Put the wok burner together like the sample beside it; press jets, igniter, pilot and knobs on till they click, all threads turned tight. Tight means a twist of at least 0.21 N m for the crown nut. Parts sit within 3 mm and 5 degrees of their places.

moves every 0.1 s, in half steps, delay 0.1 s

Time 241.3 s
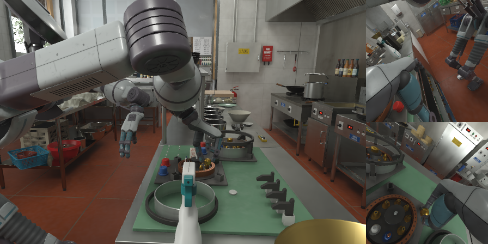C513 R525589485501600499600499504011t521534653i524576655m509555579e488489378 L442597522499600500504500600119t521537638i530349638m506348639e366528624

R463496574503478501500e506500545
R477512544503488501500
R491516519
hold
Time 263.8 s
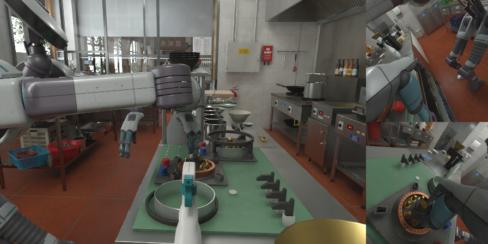C513 R511593506501600500522500402022t521530653i522590655m509554593e493517424 L441597522499600500504501600119t521537638i530349638m506348639e366528624

R513498443e501432461
R517496484i500502501e494458500
R523498514i499505501e493482520
R530504516e497500514
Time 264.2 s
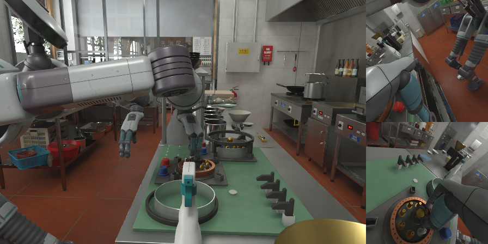C513 R514593498501600500522500402018t520529653i523582654m509554593e493507419 L441596522499600500504500600119t521537638i530349638m506348639e366528624

R534502503
R531502491t503502500
R515500520t503504499i500501500e501534519
R498498564t503507499e498570548
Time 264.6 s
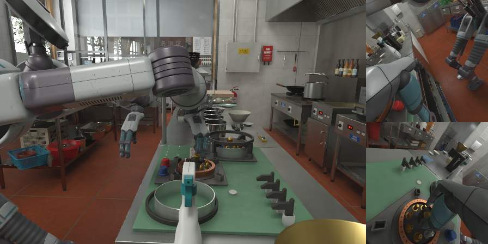C513 R520593500500600500522500402025t521525654i522586655m509554593e492507421 L442597522499600499504501600119t521537638i530349638m506348639e366528624

R484502556t501504499e498560538
R478504516t499500500e502530506
R472502490
R465502489i499494499
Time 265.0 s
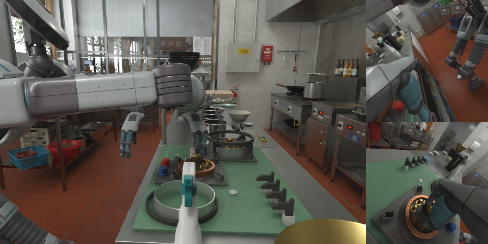C513 R518593507501600499522499402022t522531653i523592655m509554593e493517426 L442597523499600499504501600119t521537638i530349638m506348639e366528624

R461502501i499492499
R465500510i500490499
R481502480e503482481
R498502438i501488498e504440446
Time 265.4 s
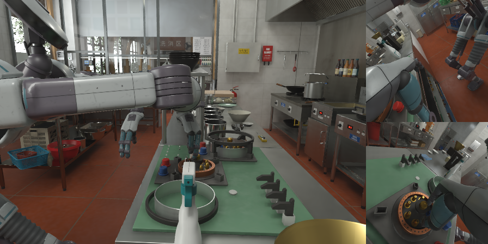C513 R511593506501600500522500402022t521530653i522590655m509554593e493518424 L441597522499600499504501600119t521537638i530349638m506348639e366528624

R513500443i500494499e499430461
R519496483i500502500e494458500
R523498514i499505501e495490519
R528502516e498504516
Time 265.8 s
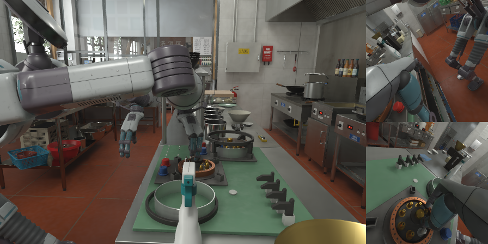C513 R514593498501600500522500402019t519529653i523583654m509554593e493507419 L441596522499600500504500600119t521537638i530349638m506348639e366528624

R534500503t503501500e500502504
R533500491t503502500e501502497
R508500499t503504500e502516499
R481502517e503532507
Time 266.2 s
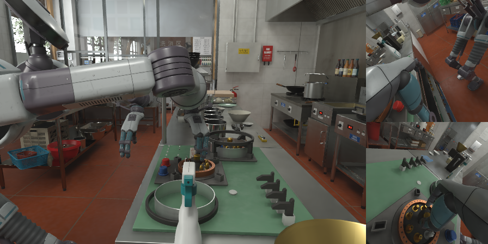C513 R520593499500600500522500402025t522525654i522586655m509554593e493507421 L442597522499600499504501600119t521537638i530349638m506348639e366528624

R474502522t500507499e502528510
hold
R496500502t499500500
hold
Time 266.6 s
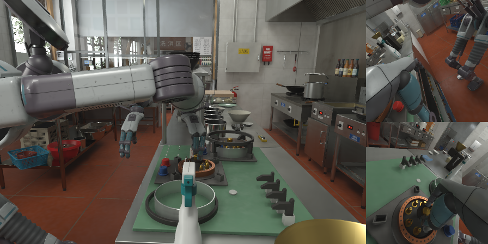C513 R517593502501600500522500402018t523532653i522586655m509554593e493512422 L442597522499600499504501600119t521537638i530349638m506348639e366529624

R499500498t499498500
R485500495
R469500489e500484489
R477500475e498462484 Le500496500
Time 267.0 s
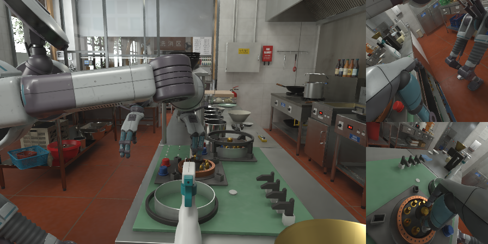C513 R515593502501600500522500402020t522530653i522586655m509554593e493512421 L442597522499600499504501600119t521537638i530349638m506348639e366529624

R495498463e496452476
R512500476e496468486
R521498504
R527502517
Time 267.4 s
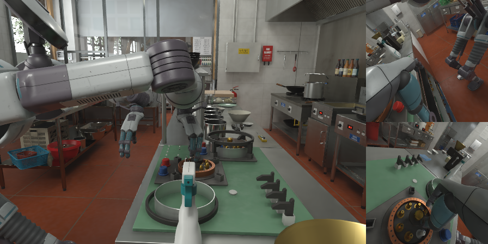C513 R514593496501600500522500402022t519528653i522586655m509554593e492504418 L441597522499600500504500600119t521537638i530349638m506348639e366528624

R534502514e501516513
R538502502t506503501e504520498
R536502494t507505500e507528491
R516504524t506508500e505558513
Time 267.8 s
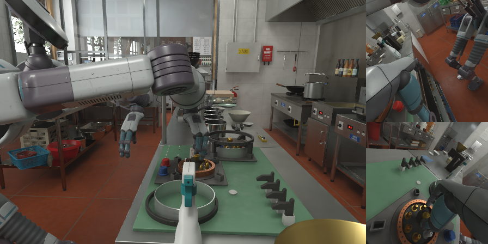C513 R520592499500600500522500402026t520524654i522586655m509554593e492506420 L441597523499600499504501600119t521537638i530349638m506348639e366528624

R491504567t504509499e498574553
R476502562t500504500e494546548
R474502520t498499500e499518513
R473500492
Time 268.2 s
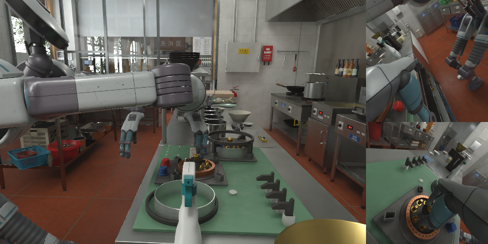C513 R519592508501600500521499402020t524532653i523590655m509554593e492517426 L442597523499600499504501600119t521537638i530349638m506348639e366528624

R465502489t498498500i499495499
R463502500i499493499
R467502509i500491499
R484502478i501491499e500462480
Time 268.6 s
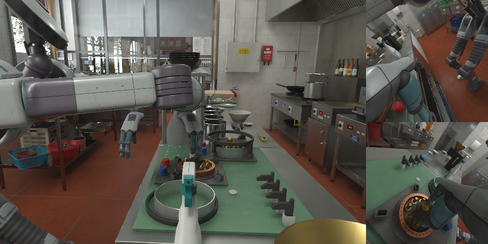C513 R513592505501600500522500402022t522530653i522592655m509554593e493517424 L442596522499600500504500600119t521537638i530349638m506348639e366528624

R505504433i501490498e501422450 Le500502500
R520500440e495422463
R523496482i500501500e493458499
R525498513i499504501e494488518
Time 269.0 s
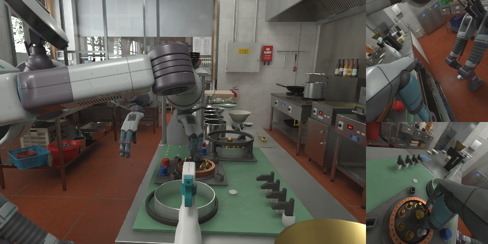C513 R514593497501600500522500402021t519526654i523582654m509554593e493506418 L442596522499600500504500600119t521537638i530349638m506348639e366528624

R533500517e501516513
R538502504t506505499e504520498
R536504492t506506499i500501500e507528491
R516502522e505558513
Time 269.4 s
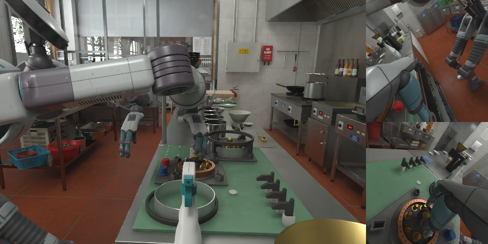C513 R520592499500600500522500402025t520524654i522586655m509554593e492507420 L442597523499600499504501600119t521537638i530349638m506348639e366528624

R489504567t503509499e498574553
R477502564t501504500e494546548
R474504520t499499500
R473500492t498497501
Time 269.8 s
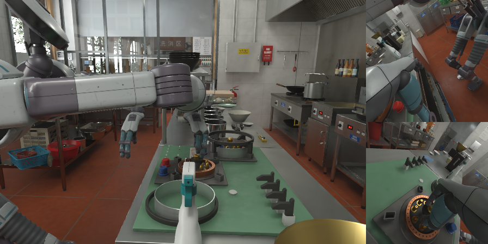C513 R519593508501600500521499402019t524533653i523590655m509554593e492517426 L442597523499600499504501600119t521537638i530349638m506348639e366528624

R465502489i499495499
R461502501t498498500i498494499
R466502512i499492499
R496494500i500491499
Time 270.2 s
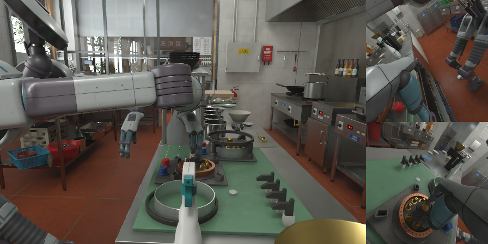C513 R513592506501600500522500402023t522530653i522591655m509554593e493517424 L442596522499600500504500600119t521537638i530349638m506348639e366528624

R529486477i501490499e502472478
R534486473i500491499e501468476
R517492484i500494499
Ri499502500
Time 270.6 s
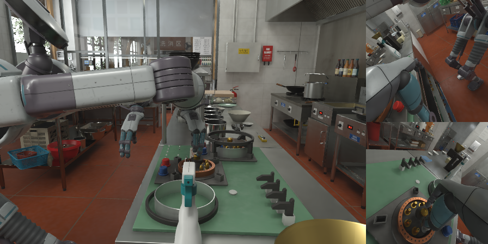C513 R517590502501600500522500402018t521529653i523582654m509554593e493513421 L442596522499600500504501600119t521537638i530349638m506348639e366528624

Ri499504500
hold
Ri500503500
Ri500503501
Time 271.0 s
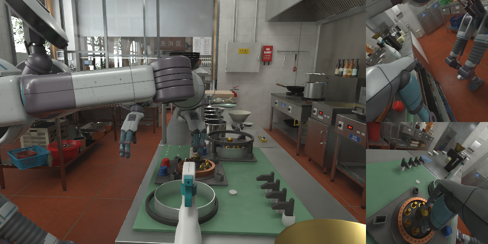C513 R517590502501600500522500402020t521530653i523585654m509554593e493513421 L442597522499600499504501600119t521537638i530349638m506348639e366528624

Rt500492502i501511503m499501510
Rt500478503i502521503m498510534
Rt500465500i505534500m498540555
Rt500465497i509532497m498564550
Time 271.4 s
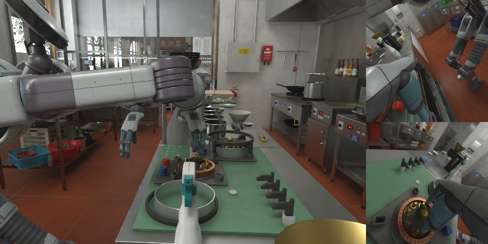C513 R517590502501600500522500402043t521516656i524601658m507557615e493513421 L442597522499600499504501600119t521537638i530349638m506348639e366528624

Ri508523496m502560528
Ri506510497m503542507
Rm503520500
hold
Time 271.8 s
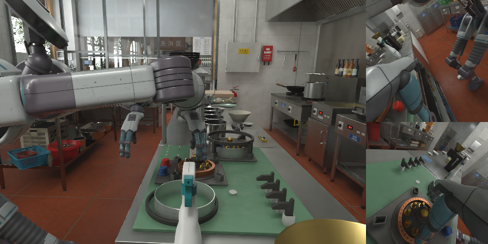C513 R517590502501600500522500402119t521487652i533629654m509625655e493513421 L442597522499600499504501600119t521537638i530349638m506348639e366528624

Rm500503500
Rt500505501i500495501m500498500
R499502503t500508501i500491501m500494500
R500504504497500499500t500511501i500489501m500491500
R500504504t500511500i500489500m500490500
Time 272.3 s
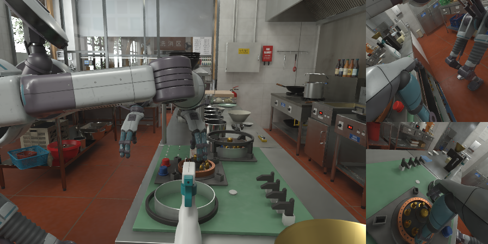C513 R517590502501600500522500402115t521491653i533625654m509628654e493513421 L442597522499600500504501600119t521537638i530349638m506348639e366528624

Rt500511500i500490500m500489500
Rt500511500i500489500m500489500
Rt500511500i501489500m500489500
R499502498t500512500i501489500m500489500
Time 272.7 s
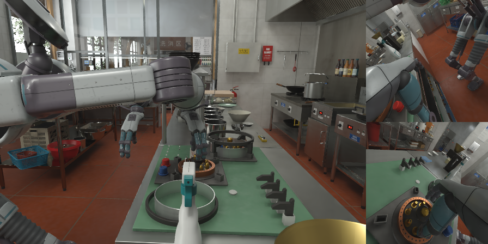C513 R516590503501600499522499402088t521505653i533611654m509615654e493513422 L442597522499600499504501600119t521537638i530349638m506348639e366528624

R500502500t500511500i500489500m500489500
R500502500t500510500i500489500m500488500
Rt500509500i500489500m500488500
R500502500t500509500i500495500m500488500
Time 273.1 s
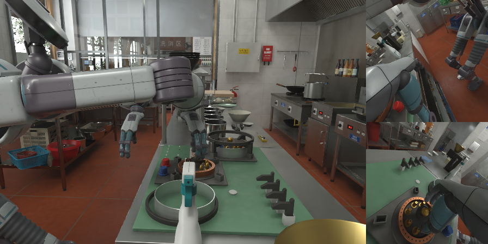C513 R516591503501600499522499402061t521518653i534597655m509601654e493513422 L442597522499600499504501600119t521537638i530349638m506348639e366528624

Rt500507500i500495500m500495500
R500502500t500502500i500497500m500495500
Rt500502500i500497500
R500502500
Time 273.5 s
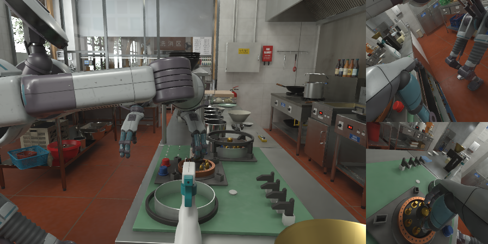C513 R516591503501600499522499402044t521526653i534590655m509591654e493513422 L442597522499600499504501600119t521537638i530349638m506348639e366528624

Rt501500500
Rt500502500i500499500m500499500
Rt500501500m499500500
R500502500m500501500
Rm500501500
R500500500
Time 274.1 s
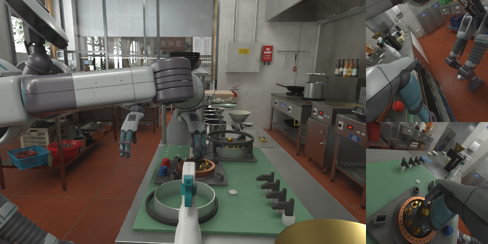C513 R516591503501600499522499402040t521528653i534588654m509588654e493514422 L442597522499600499504501600119t521537638i530349638m506348639e366528624

hold
Rm500499500
hold
R500504500t500503500i500497500m500497500
R500508500t500505500i500495500m500495500
R499512498t500505500m500495500
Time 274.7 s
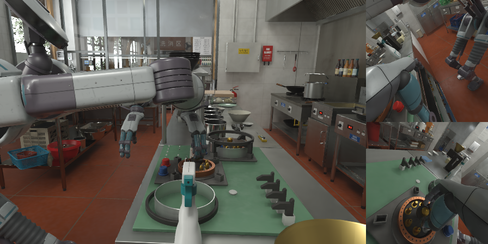C513 R516592503501600499522499402039t521528653i534587654m509588654e493514422 L442597522499600499504501600119t521537638i530349638m506348639e366528624

Rt500505500i500495500m500495500
R500504500t500504500i500495500m500495500
Rt500504500i500495500m500495500
R500500500t500504500i500495500m500495500
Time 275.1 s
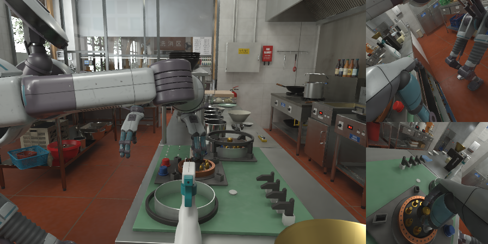C513 R516593503501600499522499402027t522534653i534581655m509581654e493515422 L442597522499600499504501600119t521537638i530349638m506348639e366528624

Rt500504500i499500500m500495500
Rt499500500i500501500m500495500
Rt501511497i499494498m500495498
Rt502522493i499488496m499491495
hold
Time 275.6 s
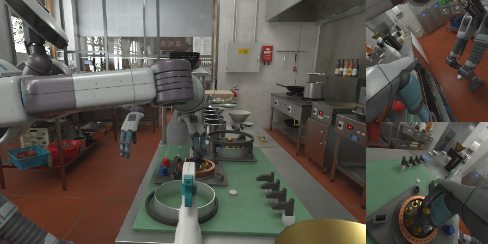C513 R516593503501600499522499402021t522537653i534579655m509577655e493515422 L442597522499600500504501600119t521537638i530349638m506348639e366528624

Rt502524492i498488497m499490495
R500498500500504500500
R500498500500510500500
R500500500501520502500
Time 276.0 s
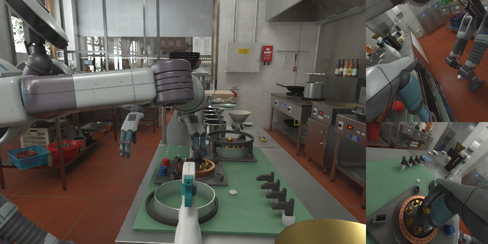C513 R516593503501600499521499402018t521539653i534578655m508576654e493515423 L442597522499600499504501600119t521537638i530349638m506348639e366528624

R500500500501530502500
R502500499498536501500e496500517
R500500500498538501500t505524492i498488496m500489496
R500500500500538500500t506528490i498487495m500488495e497498514
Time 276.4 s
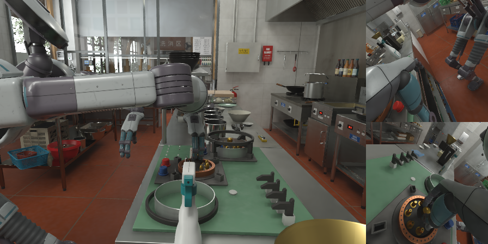C513 R517594503500600499501499400017t519539653i534577655m508576654e493516425 L442597522499600500504500600119t521537638i530349638m506348639e366528624

R500500500500538500500t508531488i497485494m500486493
R500498500500538500500t508532487i497484494m499485493e498504505
R500498500500538500500
R500498500500538500500t510532488
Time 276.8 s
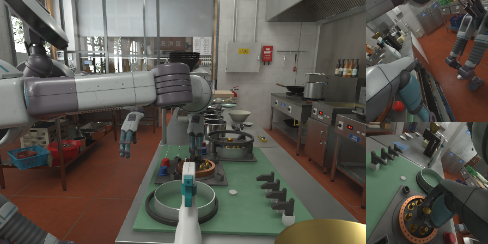C513 R517594503500600499474499404017t518539652i534576654m509576654e492517427 L442597522499600500504501600119t521537638i530349638m506348639e366528624

R499498498500538500500e501506502
R499498498500534500500
R499498498500524500500
R498500501500490500500t514531488
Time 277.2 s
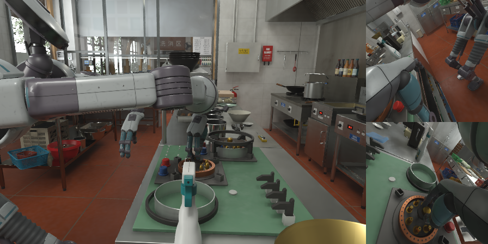C513 R517594503500600499449499414015t515540652i535576654m508576654e492519427 L442597522499600499504501600119t521537638i530349638m506348639e366528624

hold
Rt515531488i496484494
hold
R499500498
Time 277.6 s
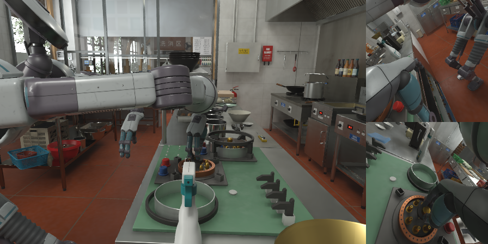C513 R517594503500600499454499411015t517540652i535577654m508576654e492518427 L441597522499600499504501600119t521537638i530349638m506348639e366528624

Rt508518495i498490497m500492497
R500498500t501502500i500499500m500499500
R500496500t500499500i500501500m500501500
R500492500
R500484500t501500499i500501499m500501499
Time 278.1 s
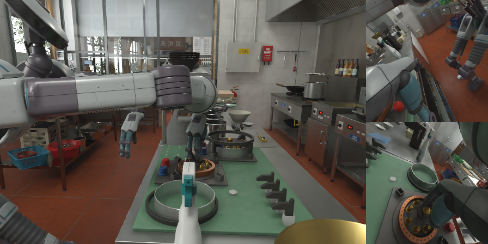C513 R517593503500600499454499411019t516538653i535578655m507577654e492518427 L442597522499600499504501600119t521537638i530349638m506348639e366528624

R500474500t501500500e498478501
R500470500t501496500i500504500m500505500e497470503
R500472500t502491501i500508501m501509501e496470502
R500480500t503489501i499511501m501512501
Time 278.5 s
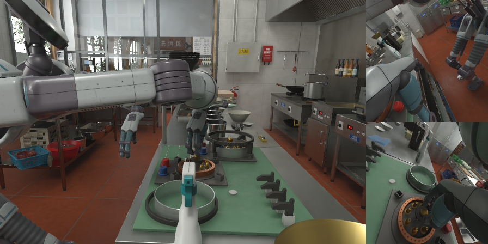C513 R517589503500600499453499412021t517538652i535580654m507578653e492514427 L442597522499600499504501600119t521537638i530349638m506348639e366528624

Rt503488501i499512501m501512501
Rt502488500i499511500m501512500
Rt501490500i500509500m501509500
R500500500t501493500
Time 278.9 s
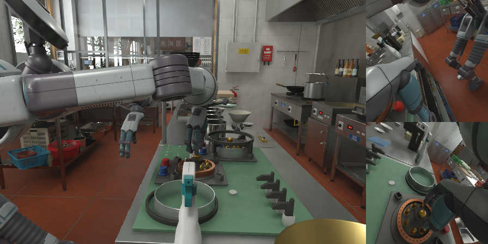C513 R517586503500600499453499412048t520524653i534593655m509593655e492512427 L442597522499600499504501600119t521537638i530349638m506348639e366528624

Rm500502500
hold
Rt500496501i498506501m499493497
Rt500486501i495516501m498478484
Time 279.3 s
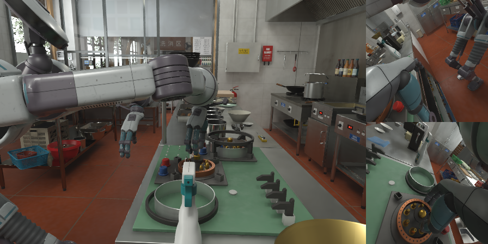C513 R517586503500600499453499412060t521518653i534598655m509598654e492512427 L442597522499600499504501600119t521537638i530349638m506348639e366528624

Rt500476500i493525499m498463463
Rt501473498i493525497m500465446
Ri492516497m501479457
hold
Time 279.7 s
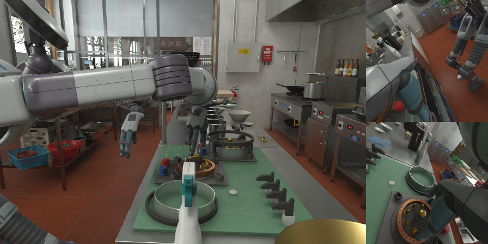C513 R517586503500600499453499412080t521491653i526626654m507557608e492512427 L442597522499600499504501600119t521537638i530349638m506348639e366528624

Rm501499492
hold
Rm500500498 Lt500499500
Lt501497503i499503504m499511504
Lt502490507i495510509m499547504
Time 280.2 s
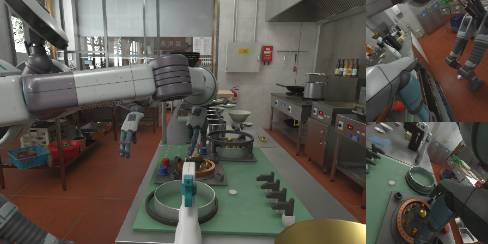C513 R517586503500600499453499412084t522486652i522628653m509555593e492512427 L442597522499600499504501600119t521537638i530349638m506348639e366528624

Lt503484511i493518513m501584480
Lt499480511i494520512m503582456
Lt500485508i496514507m502549455
Lt498491504m501517475
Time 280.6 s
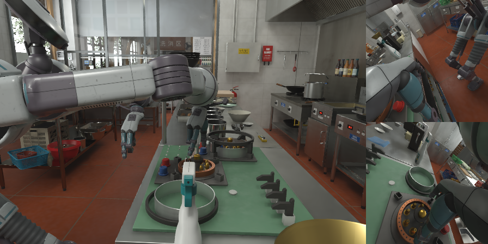C513 R517586503500600499453499412084t522486652i522628653m508554593e492512427 L442597522499600500504501600107t523523648i523364650m507427624e366528624

Lm501503492
Lm500503494
R500500494t500502501i500498501 L503496497t500498501i500502501
R497502471500496500500t500505501i500494501 L512484486t500495501i500505501
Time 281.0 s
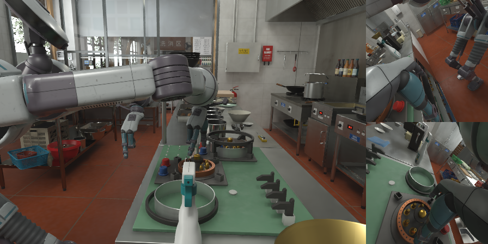C513 R517586503500600499453499412084t522486652i522628653m508554593e492512427 L442597522499600499504501600085t521514652i522372653m508444597e366528624

R495504441500492500500t500508501i500491501e509478442 L526474470500498500500t500492501i500508501m500500499e520504500
R493504410500484500500t500511501i500490500e502434426 L551480444500494500500t500489501i500510501e587514496
R490504387501478502500t500512501i500490500e498414412 L572492418500492500500t500488501i500510500e632522489
R489508375499474503500i499490500e498436395 L585496408500490500500i500510500e648520480
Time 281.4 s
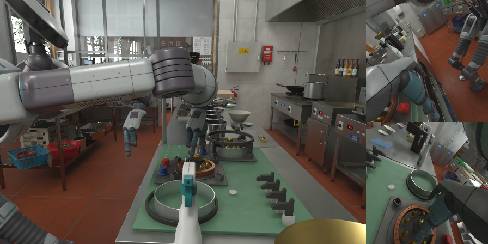C513 R516587492501600499459499409073t522493653i522618655m508554593e493505417 L447593517499600499502501600073t521507653i522381655m508446593e375529624

R490508372499472503500i499490500e497464384 L584498409498488501500t500496499i500511500
R486508374499468503500t499501498i499489500e492470382 L583500407497488499500t500499498i500511500
R485508374498466501500t499504499i500489500e479444398 L581500408499488498500t500496499i500511500
R487506375498466501500t499508499i500489500e472440401 L582500410499486498500t500492500i500511500
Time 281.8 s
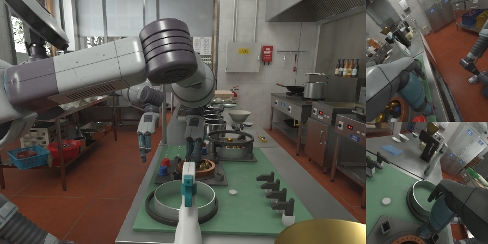C513 R513589465500600499479499402057t522502654i521605655m508554593e492495393 L464593497498600499494501600057t522498654i522394655m508445593e406534618

R487506375498466501500t500510500i501489500e471462393 L582500410498486496500t500490500i500511500
R486510374499468503500t500511500i501489500e469482383 L582500410498486496500t500489500i501511500
R487508375498472501500t500511500i501488500e464486381 L584500409499488498500t500490500i501511500
R489508379500476500500t500511500i501488500e461506380 L581502412499490498500t500490500i501511500
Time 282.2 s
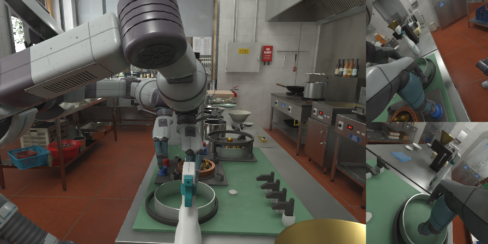C513 R510591438500600498505498400040t521513653i522592655m508554593e485486370 L481593478498600499484501599041t522488654i522408655m508445593e431535606

R487514391498480501500t500510500i500495500e461518386 L570506423499492498500t500489500i500506500
R491522421498486501500t500510500i500495500e472518423 L551518444498494496500t500489500i500506500
R495526457498492501500t500511500i500497500 L531526470t500489500i500504500
R498518486t500511500 L513520490t500489500
